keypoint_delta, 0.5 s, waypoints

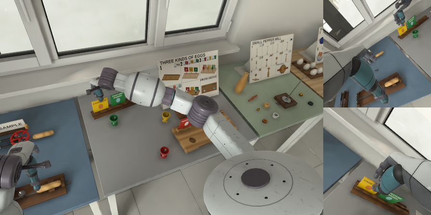R -252 887 828, -2 100 2, -54 -3 84, 17, tips 21 39 154, 30 77 155, 6 77 155. L -371 761 347, 0 100 0, 41 0 -91, 119, tips 21 14 152, 30 -130 154, 6 -130 154. Base. Camera 1022, 8 75 66, 99 -10 0

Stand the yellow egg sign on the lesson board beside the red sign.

R500537502490499515508500485t500512500i500490500m500489500 L500500500 B500500500
